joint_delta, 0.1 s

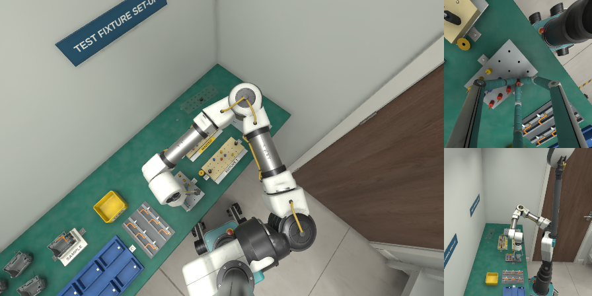R joints 114 9 -104 118 -81 73 154, 316 88 34, 0 0 -100, -66 75 1, 8, tips 0 -10 199, 9 6 199, -9 5 198. Torso joints 239. Base. Camera 155 -27 935, 33 -15 -93, -42 -91 0

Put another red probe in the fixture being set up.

R518539518510526520470492t500507498i491494496m508495497 B500500500
